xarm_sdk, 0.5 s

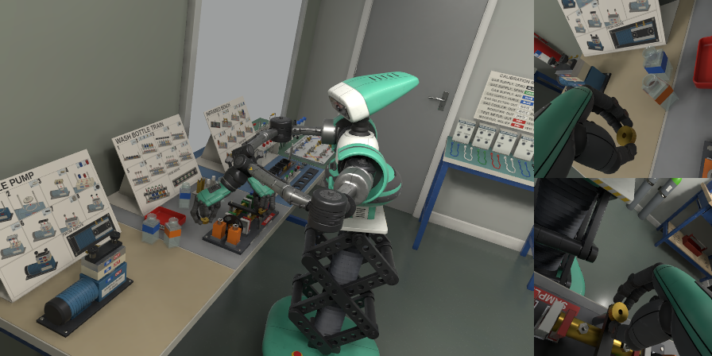R 340 117 94, 0 1 -100, -94 35 0, 22, tips 15 29 125, 24 67 126, 6 65 126, -10 40 66, -22 39 60. L 501 333 136, 0 1 -100, -87 -49 0, 18, tips 14 -29 124, 23 -63 125, 6 -63 125, -11 -43 56, -22 -42 51. Base. Camera 256 1543 882, 5 -91 -42, -98 -14 17
right.set_servo_cartesian([340.0, 116.9, 94.2, 179.9, 0.6, -110.7])
right.set_gripper_position(193)
right.move_thumb(14.9, 29.1, 124.5)
right.move_index(24.2, 66.5, 125.6)
right.move_middle(6.0, 65.4, 126.2)
right.move_ring(-9.6, 40.5, 66.0)
right.move_little(-21.5, 38.9, 59.7)
left.set_servo_cartesian([501.1, 332.9, 136.3, -179.9, 0.3, -60.5])
left.set_gripper_position(161)
left.move_thumb(14.2, -29.5, 124.1)
left.move_index(23.0, -62.5, 125.2)
left.move_middle(5.9, -62.7, 125.4)
left.move_ring(-10.5, -42.5, 56.0)
left.move_little(-22.2, -41.6, 50.6)
base.move(0.0, 0.0, 0.0)

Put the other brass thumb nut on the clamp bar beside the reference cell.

right.set_servo_cartesian([341.1, 115.2, 93.2, 180.4, 0.5, -143.4])
right.set_gripper_position(27)
right.move_thumb(17.4, 51.8, 116.2)
right.move_index(22.5, 54.1, 121.7)
right.move_middle(5.7, 54.0, 120.7)
right.move_ring(-9.6, 40.5, 61.1)
right.move_little(-20.4, 40.0, 55.4)
left.set_servo_cartesian([500.9, 332.2, 136.7, -179.9, 0.3, -60.5])
left.set_gripper_position(28)
left.move_thumb(16.9, -52.4, 116.2)
left.move_index(21.7, -49.0, 120.4)
left.move_middle(5.6, -53.4, 121.6)
left.move_ring(-10.7, -42.7, 55.9)
left.move_little(-21.8, -41.6, 50.4)
